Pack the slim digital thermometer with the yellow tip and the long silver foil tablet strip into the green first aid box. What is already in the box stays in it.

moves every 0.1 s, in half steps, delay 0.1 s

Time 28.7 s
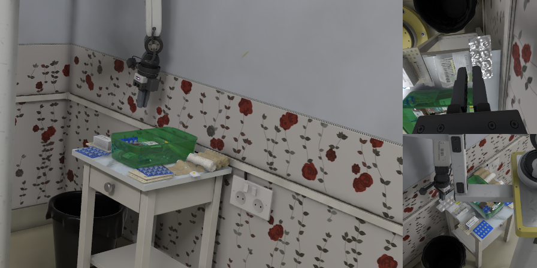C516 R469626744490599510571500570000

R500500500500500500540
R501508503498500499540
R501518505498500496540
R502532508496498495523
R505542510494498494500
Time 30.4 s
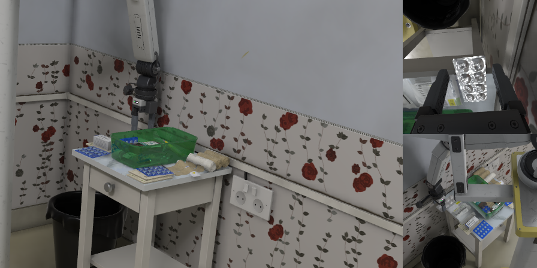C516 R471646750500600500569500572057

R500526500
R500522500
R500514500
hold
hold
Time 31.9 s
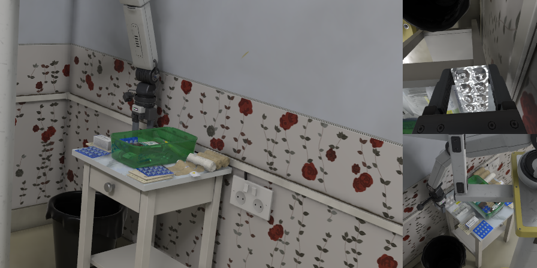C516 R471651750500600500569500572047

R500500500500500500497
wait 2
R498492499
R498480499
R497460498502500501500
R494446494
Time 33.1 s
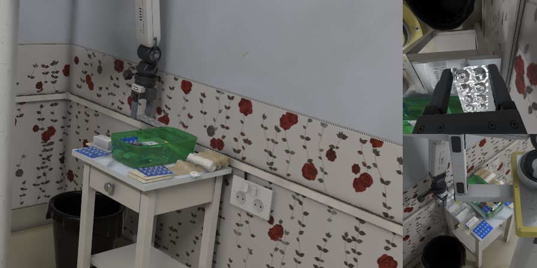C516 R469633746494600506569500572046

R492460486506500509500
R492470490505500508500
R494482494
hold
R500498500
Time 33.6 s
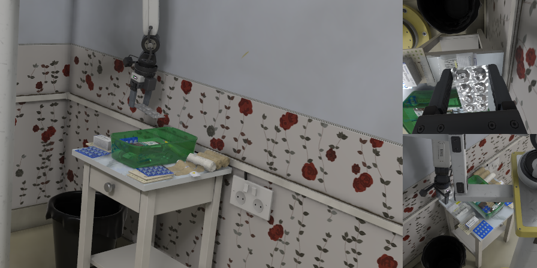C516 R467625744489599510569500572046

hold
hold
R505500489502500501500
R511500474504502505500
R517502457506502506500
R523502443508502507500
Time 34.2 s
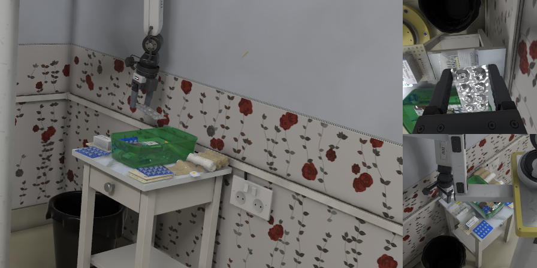C516 R468625740487598513570500572046

R528502430509504508500
R535502416512506512500
R536504405512506512500
R535504407512504512500
R531512423510504511500
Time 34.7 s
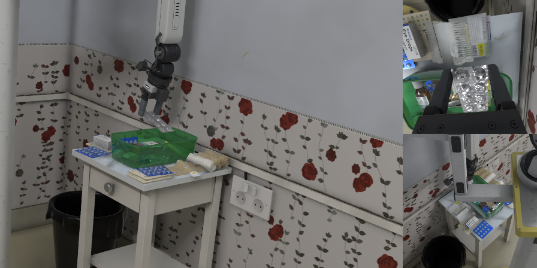C516 R477626719479595523573500568046

R521526445508504507500
R512542468
R505554489502500501500
R501554498
R499542502
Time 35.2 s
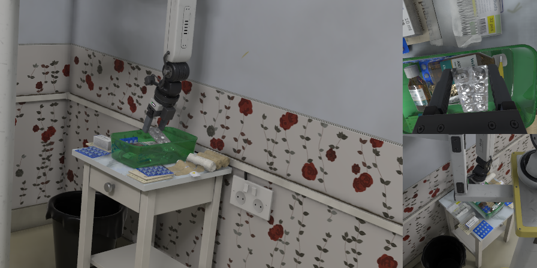C516 R481635709475593528574500567046

R500526500
hold
R500502500500500500510
hold
hold
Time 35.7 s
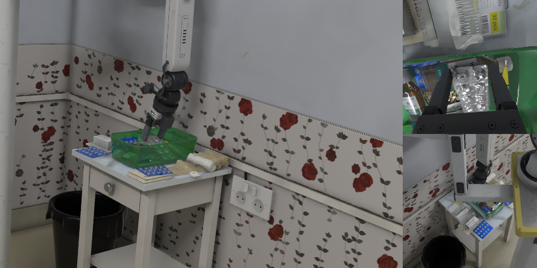C516 R481640709475593528574500567056

hold
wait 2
R500488500
R500472500
R500446504498500499500
R497424510497500498505
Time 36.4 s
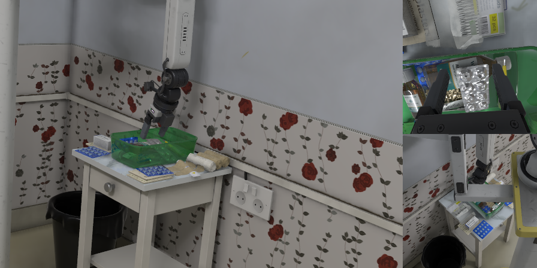C516 R481637709475593528574500567057

R488410521496500495500
R480406533492500493505
R477412538491500492500
R477424538491500492500
R481444528491500495500
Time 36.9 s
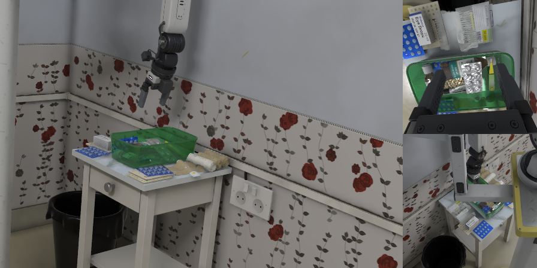C516 R477615716480595523575500567067

R490466517495500497500
R496484507
hold
hold
hold
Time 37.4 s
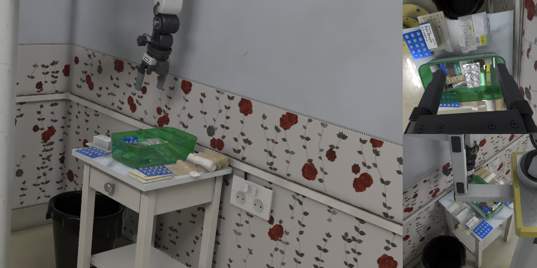C516 R475606720483597519574500567067

hold
hold
hold
hold
hold
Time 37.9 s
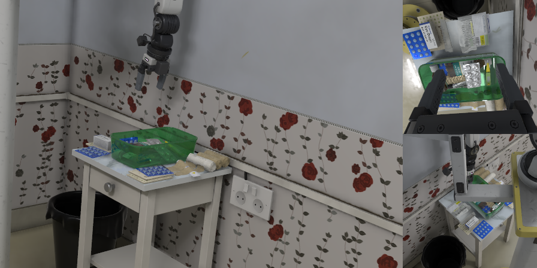C516 R475606720483597519574500567067

hold
hold
hold
hold
hold
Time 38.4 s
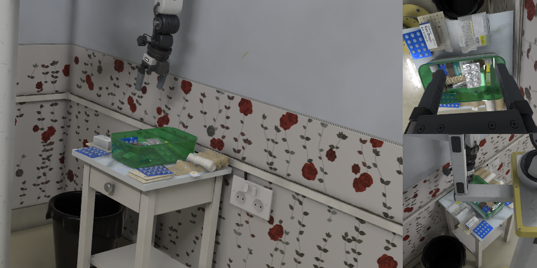C516 R475606720483597519574500567067

done
